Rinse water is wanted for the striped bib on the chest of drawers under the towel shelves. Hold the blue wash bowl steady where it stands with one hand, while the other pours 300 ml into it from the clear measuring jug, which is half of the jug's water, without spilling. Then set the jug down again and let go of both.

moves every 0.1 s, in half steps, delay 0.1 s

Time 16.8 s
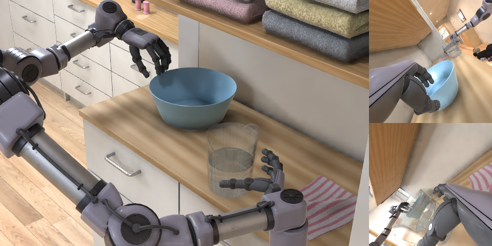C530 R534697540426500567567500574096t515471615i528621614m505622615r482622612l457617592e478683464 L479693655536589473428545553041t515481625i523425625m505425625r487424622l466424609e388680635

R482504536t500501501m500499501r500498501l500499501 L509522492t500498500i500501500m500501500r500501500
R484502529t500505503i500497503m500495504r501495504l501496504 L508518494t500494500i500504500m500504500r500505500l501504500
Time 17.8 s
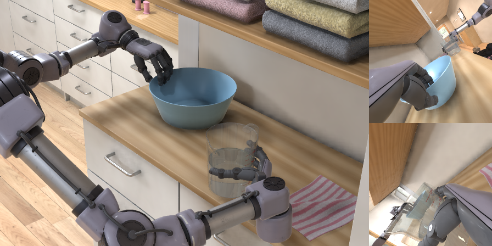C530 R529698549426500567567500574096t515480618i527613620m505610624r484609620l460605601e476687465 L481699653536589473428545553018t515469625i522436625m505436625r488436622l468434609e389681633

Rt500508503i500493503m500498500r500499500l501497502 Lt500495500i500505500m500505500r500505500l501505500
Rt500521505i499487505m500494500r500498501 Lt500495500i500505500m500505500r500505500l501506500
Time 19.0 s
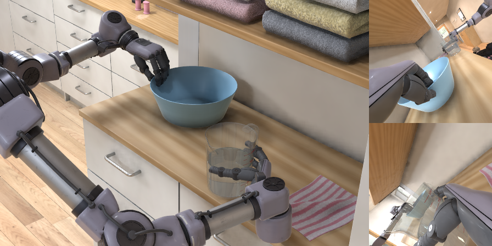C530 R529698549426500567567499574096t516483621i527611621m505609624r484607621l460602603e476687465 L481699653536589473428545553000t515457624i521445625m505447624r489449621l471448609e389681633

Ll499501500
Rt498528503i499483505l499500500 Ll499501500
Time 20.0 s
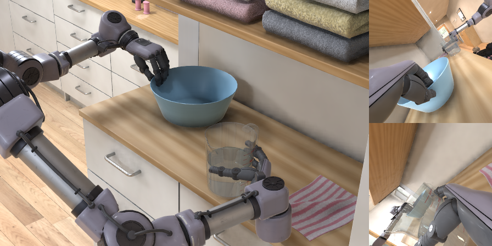C530 R529696549426500567567500574096t515484621i527611621m505610623r484608621l460602603e476686464 L481699653536589473428545553000t515457624i521445625m505447624r489449621l471448609e389681634

R505440523499508497500t499525503i500482505l499498501 Li499518492l498501500
R501440549500516500500i500482505l499497502 Ll498501500
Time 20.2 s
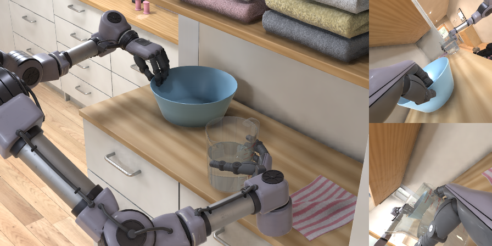C530 R530691550427501568568500573096t514484621i527611621m505610624r484608621l460602603e477684462 L481699653536589473428545553000t515458624i521445626m505447624r489449621l471448609e389681634

R499444575503524499500i500482505l499497502 Ll498501500
R498452590505530497500i500482505l499497501 Lm500507497l498501500
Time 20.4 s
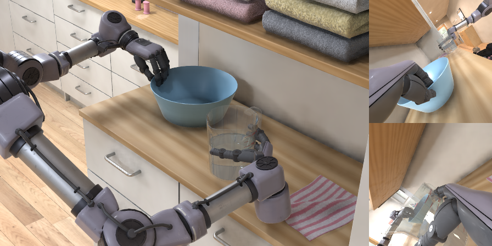C530 R530685556432501573573500568096t514484621i527611621m505610624r484608621l460603603e476684461 L481699653536589473428545553000t515458624i521445625m505447624r489449621l471448609e389681633

R496456596506532496500t500524503i500482505l499497501 Lr500503499l498501500
R495460593507532492500i500482505l499497502 Ll497501500
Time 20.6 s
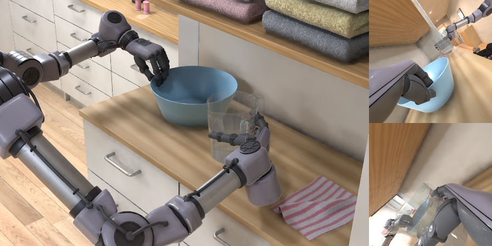C530 R530680566440501580580498560096t514484621i527611621m505610624r484608621l460602603e474689465 L481699653536589473428545553000t515458624i521445625m505447625r489449621l471448609e389681633

R496464591510530489500i500482505l499498501 Ll497501500
R496466589511530485500i500482505l499498501 Ll497501500
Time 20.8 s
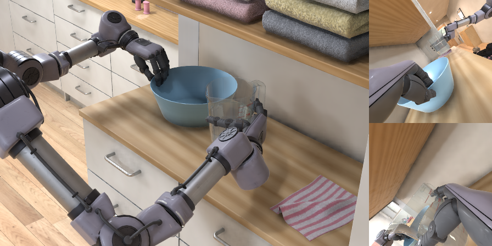C530 R530677576450501586586493550096t515484621i527611621m505610624r484608621l460602603e471696473 L481699653536589473428545553000t515458624i521445625m505447625r489449621l471448609e389681633

R496466585511530485500i500482505l499498501 Ll497501500
R495466587512530483500t501523503i500482505l499498501 Ll497501500
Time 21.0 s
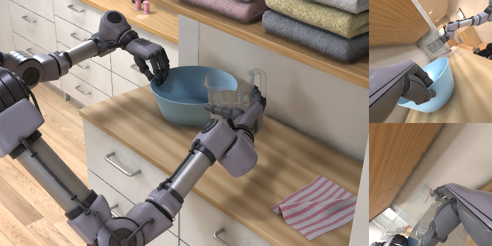C530 R530674585459501591590487541096t514484621i527611621m505610624r484608621l460603603e466702484 L481699653536589473428545553000t515458624i521445625m505447625r489449621l471448609e389681633

R496470585510528482500i500482505l499498501 Ll497501500
R496470585509526480500i500482505l499497501 Ll497501500
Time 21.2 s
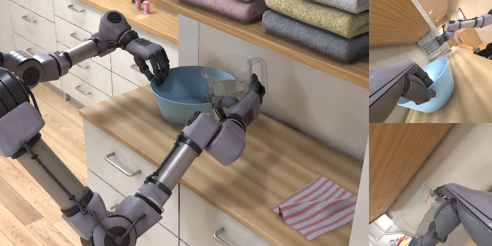C530 R530671594468500595593480531096t514484621i527611621m505610624r484608621l460603603e460707498 L481699653536589473428545553000t515458624i521445625m505447625r489449621l471448609e389681633

R494472582507526479500i500482505l499497501 Ll497501500
R494476582507526477500i500482505l498498501 Ll497501500
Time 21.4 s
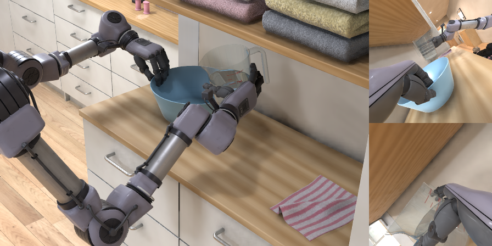C530 R530668603477499597594473522096t514484621i527611621m505610624r484608621l460603603e455709510 L481699653536589473428545553000t515458624i521445625m505447625r489449621l471448609e389681633

R493482580506526477500i500482505r500491502l498500500 Ll497501500
R494486576504524476500t501522503i500482505m500486502l498499500 Lr500504498l496502500
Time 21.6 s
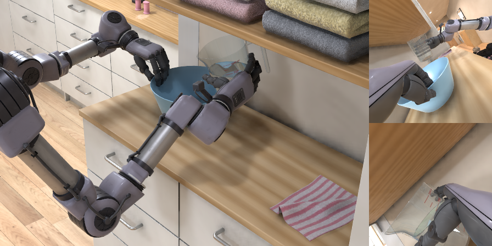C530 R530666611486498599593465512096t514484621i527611621m505610624r484608621l460603603e450708521 L481699653536589473428545553000t515458624i521445625m505447625r489449621l471448609e389681633

R494494572504522476500i500482505l498497501 Ll496502499
R496500564503520478500i500482505r500492502l498498501 Ll496502499
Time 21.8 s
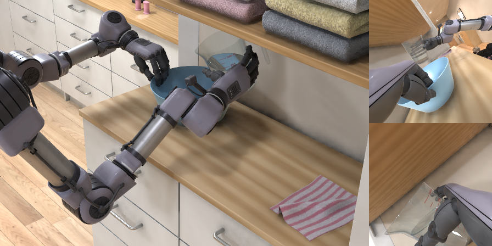C530 R529665619495498600590456504096t515484621i527611621m505610624r484608621l460603602e446706530 L481699653536589473428545553000t515458624i521445625m505447625r489449621l471448609e389681633

R497506549502516482500i500482505r500492502l498500500 Lr500503499l496501500
R498510537501512484500i500482505m500487502r500492502l498500500 Ll496499500
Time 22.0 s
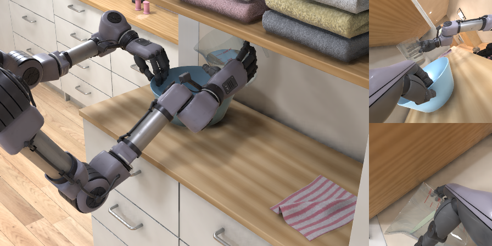C530 R529666625501497600586450498096t515484621i527611621m505610624r484608621l460603603e444705535 L481699653536589473428545553000t515458624i521445625m505447625r489449621l471448609e389681633

R498510525501508490500t501522503i500482505r500492502l498498501 Ll496499500
R499508516500504494500t501521503i500482505r500492502l498498501 Ll500501500
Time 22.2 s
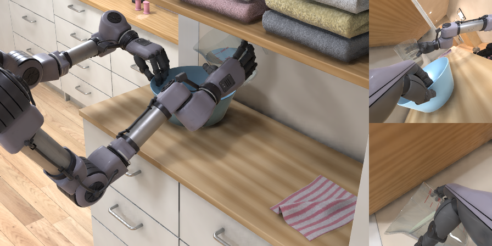C530 R529668629505497600584445494096t515484621i527611621m505610624r484608621l460603602e444704536 L481699653536589473428545553000t515458624i521445625m505447625r489449621l471447609e389681633

R499502508499502496500i500482505r500492502l500499500 Lr500504498l499500500
Rt500521503i500482505r500492502
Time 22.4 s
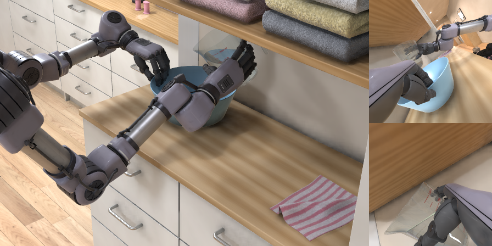C530 R529669630506497600583444493096t516484621i527611621m505610624r484608621l460602603e444704536 L481699653536589473428545553000t515458624i521445625m505447625r489449622l471447609e389681633

Ri500482505r500492502
Ri500482505r500492502l499501500
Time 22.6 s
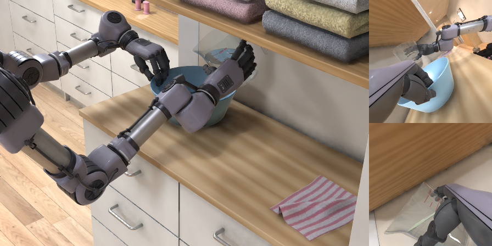C530 R529669630507497600582444493096t516483621i527611621m505610624r484608621l460602602e444704536 L481699653536589473428545553000t515458624i521445625m505447625r489449621l471447609e389681633

Ri500482505r500492502
R500496500501500498500t499521503i500482505r500492502
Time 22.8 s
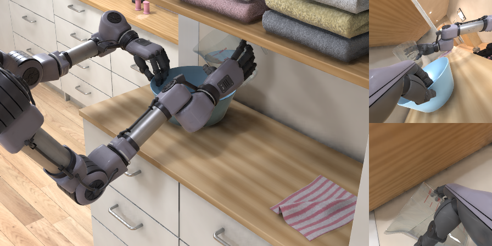C530 R529669630507497600582444493096t516483621i527611621m505610624r484608621l460603602e444704536 L481699653536589473428545553000t515458624i521445625m505447625r489449621l471447609e389681633

Ri500482505r500492502l500498501
Ri500482505r500492502l500497501
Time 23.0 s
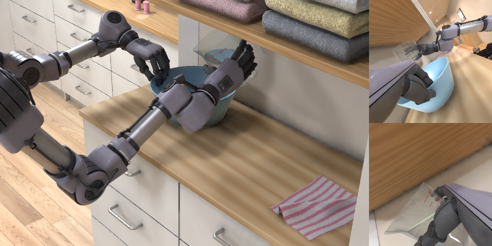C530 R529669630507497600582444493096t515483621i527611621m505610624r484608621l460603602e444704536 L481699653536589473428545553000t515458624i521445625m505447625r489449621l471447609e389681633

Ri500482505r500492502l500498501
Ri500482505m500487502r500492502l499500500
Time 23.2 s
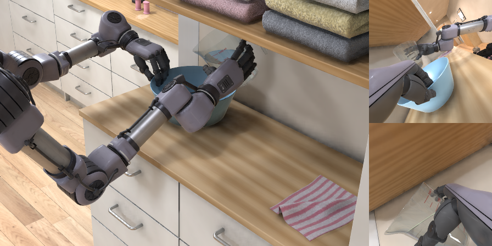C530 R529669630507497600582444493096t515483621i527611621m505609624r484607621l460602603e444704536 L481699653536589473428545553000t515458624i521445625m505447625r489449621l471447609e389681633

Ri500482505r500492502l499501499
Ri500482505r500492502l499500500
